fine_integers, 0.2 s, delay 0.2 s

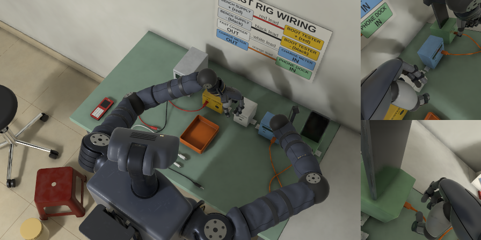R 593 -281 60, 4 0 -100, 5 -100 1, 11, tips 18 29 106, 17 66 107, 6 43 74, -10 41 66, -21 39 60. L 560 12 158, -23 -17 -96, -85 51 11, 19, tips 15 -30 124, 24 -64 126, 6 -63 125, -10 -40 66, -22 -39 60. Base. Camera -230 -374 1569, 39 32 -86, 59 -81 -3
59283,-28060,6039,31360,780,613,1065,1752,2875,10638,1744,6557,10748,609,4322,7370,-987,4060,6552,-2149,3884,5973,55981,1178,15806,14245,-24771,498,1873,1509,-3007,12439,2369,-6413,12557,598,-6348,12539,-994,-4026,6644,-2175,-3909,5986,0,0,0

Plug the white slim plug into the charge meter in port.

56482,-28154,11988,31370,792,1532,1097,1779,2814,10676,1734,6588,10732,581,4321,7407,-989,4060,6539,-2094,3895,5909,55885,1148,15804,14248,-24775,501,1891,1518,-2994,12440,2374,-6395,12517,597,-6365,12546,-983,-4045,6590,-2137,-3837,5936,-1,0,1
